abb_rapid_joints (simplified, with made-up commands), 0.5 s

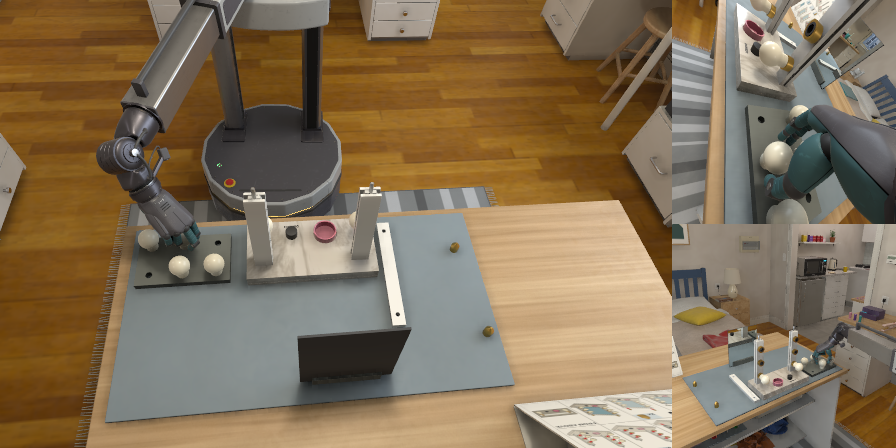R joints 16 84 302 -149 72 103, 834 -135 66, 0 -8 -100, 60 80 -6, 53, tips 15 11 122, 24 78 123, 7 81 123, -8 31 78, -18 32 71. Torso joints 638. Base. Camera 1414 148 973, -56 6 -83, 4 100 5
MoveAbsJ [16.2,84.0,301.9,-148.7,72.2,103.2], v10, fine, tool0;
g_MoveTo 53.0;
Set_thumb [14.9,11.4,122.2];
Set_index [23.8,78.3,122.8];
Set_middle [6.5,80.6,122.8];
Set_ring [-8.3,31.1,78.3];
Set_little [-17.9,32.0,70.6];
Set_torso [637.7];
Set_base [0.0,0.0,0.0];

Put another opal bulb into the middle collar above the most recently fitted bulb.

MoveAbsJ [16.2,83.8,301.8,-148.7,72.0,103.1], v10, fine, tool0;
g_MoveTo 37.4;
Set_thumb [15.0,18.7,122.2];
Set_index [23.8,69.6,122.8];
Set_middle [6.5,70.8,122.8];
Set_ring [-8.7,31.0,76.9];
Set_little [-18.1,32.6,70.5];
Set_base [0.0,-0.1,0.0];
